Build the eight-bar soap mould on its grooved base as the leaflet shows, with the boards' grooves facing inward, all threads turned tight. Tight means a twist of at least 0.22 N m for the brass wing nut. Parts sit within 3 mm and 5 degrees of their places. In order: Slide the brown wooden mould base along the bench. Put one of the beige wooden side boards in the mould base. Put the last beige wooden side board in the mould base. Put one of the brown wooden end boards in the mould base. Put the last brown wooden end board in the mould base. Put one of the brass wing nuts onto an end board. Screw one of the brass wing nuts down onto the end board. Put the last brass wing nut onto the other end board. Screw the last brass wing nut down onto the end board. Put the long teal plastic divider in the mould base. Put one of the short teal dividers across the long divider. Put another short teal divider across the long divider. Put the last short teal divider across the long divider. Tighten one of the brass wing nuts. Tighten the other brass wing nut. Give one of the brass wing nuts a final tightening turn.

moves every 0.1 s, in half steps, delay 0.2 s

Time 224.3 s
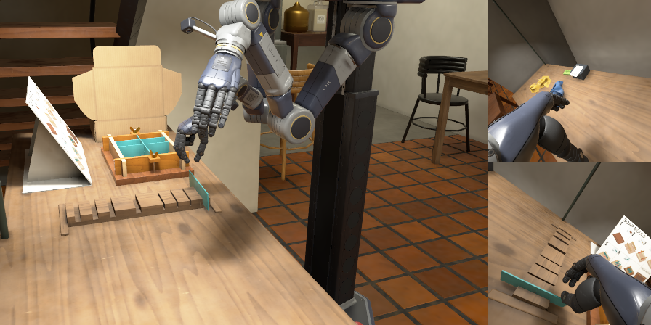C520 R466612568498600496405497469013t515533624i524561625m506561625r490540566l478539559e515595649 L482564490485599504517498599096t515512623i521394624m504394625r487393622l472396602e531576539

R504528497501498498500
R501514503
R501502503
hold
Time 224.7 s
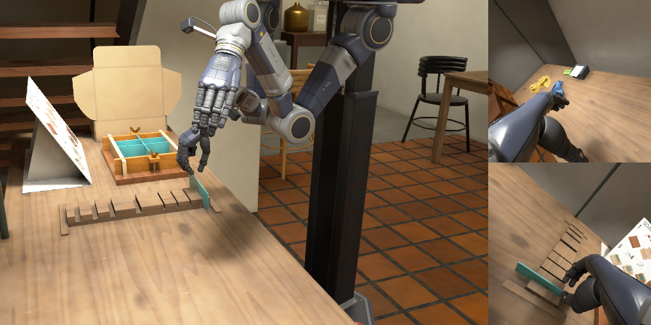C520 R468619565502600502407503463013t515533624i524561625m506561625r490540566l479539559e512595645 L482563490485599504517498599096t515512623i521394624m504394625r487393622l472396602e531576539

hold
R502506501
R502514501
R502520501498500499500
R502522501
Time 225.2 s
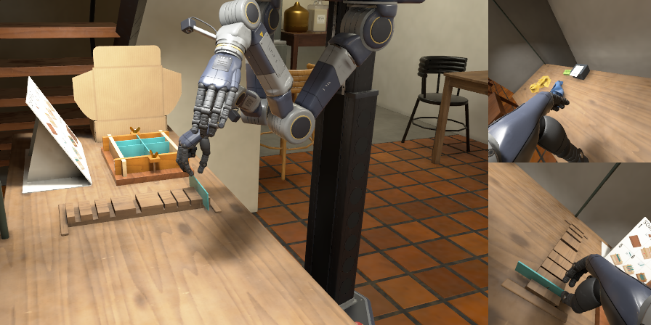C520 R468620565502600502407503463013t515533624i524561625m506561625r490540566l478539559e513595646 L482564490485599504517498599096t515512623i521394624m504394625r487393622l472396602e531576539

R501522503
R501520503
R502516501
R502512501
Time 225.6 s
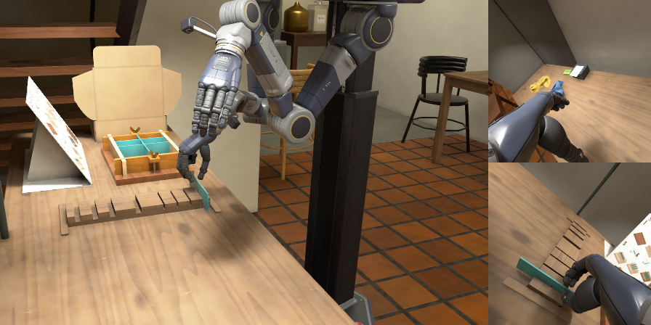C520 R468625565503600501407503463013t515533624i524561625m506561625r490540566l479539559e514595647 L482563490485599504517498599096t515512623i521394624m504394625r487393622l472396602e531576539

hold
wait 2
Rt500504500i500495500m500495500
hold
Rt500504500i500494500m500495500
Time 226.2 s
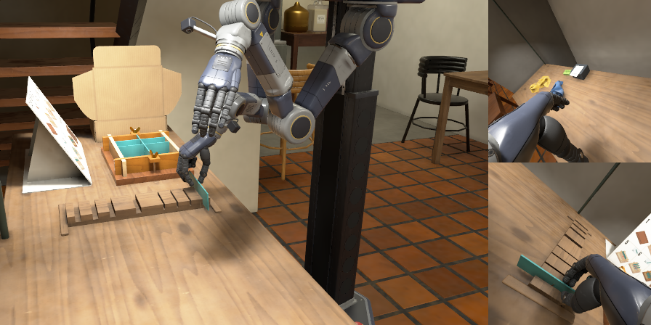C520 R468627565503600501407503463013t515533624i524561625m506561625r490540566l479539559e514595648 L482563490485599504517498599096t515512623i521394624m504394625r487393622l472396602e531576539

Rt500504500i500494500m500495500
Rt500504500i500494500m500495500
Rt500504500m500496500
Rt501506498i499496498m500498498
